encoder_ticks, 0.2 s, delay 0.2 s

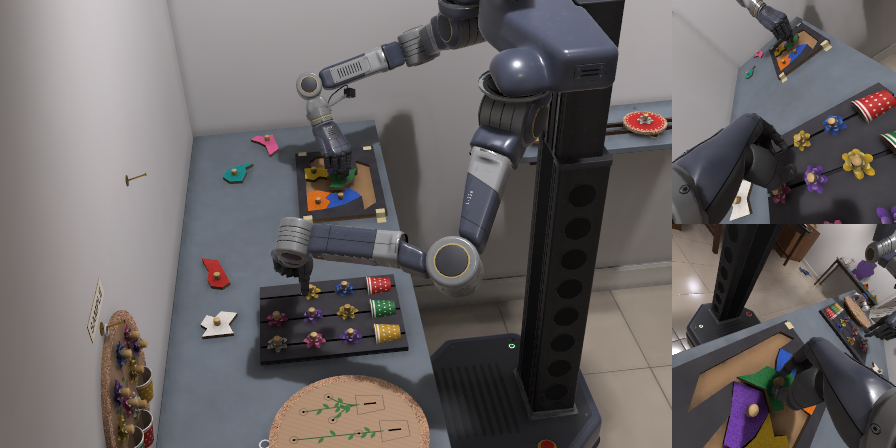R joints 71 58 -95 74 95 -90 -110, 376 -299 825, 0 0 -100, -42 91 0, 3, tips 16 33 125, 16 58 126, 7 45 65, -10 43 57, -22 41 52. L joints 50 54 -81 74 87 -71 -68, 494 167 859, 0 0 -100, -12 99 0, 13, tips 15 -27 124, 15 -67 125, 6 -44 74, -10 -40 66, -21 -39 60. Torso joints 625. Base. Camera 457 1503 1992, -3 -80 -59, -99 8 -6
2852,2703,970,2895,3126,1027,796,3,16,33,125,16,58,126,7,45,65,-10,43,57,-22,41,52,2617,2667,1124,2889,3043,1237,1279,13,15,-27,124,15,-67,125,6,-44,74,-10,-40,66,-21,-39,60,625,0,0,2048

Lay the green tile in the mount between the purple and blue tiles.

2849,2702,969,2894,3125,1024,780,0,16,41,122,17,50,123,7,44,65,-11,42,57,-22,41,52,2617,2667,1124,2889,3043,1237,1279,12,15,-28,124,15,-67,126,6,-44,74,-10,-40,66,-21,-39,60,625,0,0,2048
